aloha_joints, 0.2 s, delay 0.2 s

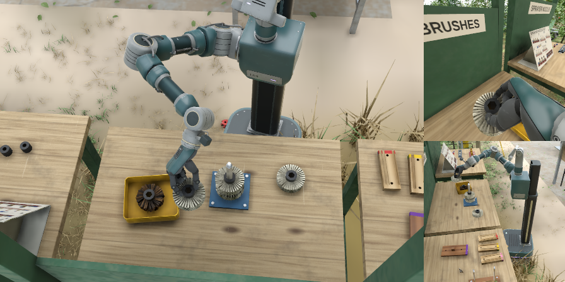R joints 123 36 -108 100 -113 71 -52, 654 -72 1035, 44 41 -80, 68 -73 0, 20, tips 15 23 124, 15 71 125, 7 45 62, -10 42 56, -22 42 51. Torso joints 535. Base. Camera 1134 235 2329, -45 -20 -87, -33 94 -5
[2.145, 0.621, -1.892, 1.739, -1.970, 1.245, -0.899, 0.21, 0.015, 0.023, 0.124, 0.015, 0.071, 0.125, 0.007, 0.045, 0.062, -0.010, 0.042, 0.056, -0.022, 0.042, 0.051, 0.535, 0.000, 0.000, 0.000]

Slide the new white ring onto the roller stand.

[2.265, 0.641, -1.813, 1.918, -1.844, 1.289, -0.916, 0.05, 0.016, 0.044, 0.118, 0.018, 0.050, 0.119, 0.007, 0.044, 0.063, -0.011, 0.042, 0.056, -0.021, 0.042, 0.051, 0.535, 0.000, 0.000, 0.000]
